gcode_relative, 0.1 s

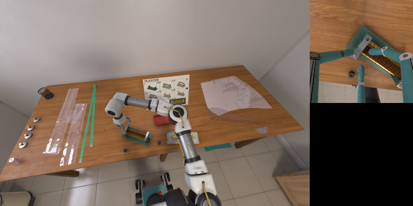R 556 138 922, -1 0 -100, -41 -91 0, 39, tips 0 -26 199, 23 13 199, -23 13 199. Camera 165 -18 1762, 57 -12 -82, -20 -98 0

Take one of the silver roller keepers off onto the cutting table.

G91 G1 X0.0 Y0.0 Z0.0 A0.0 B0.1 C-0.2 S39.2
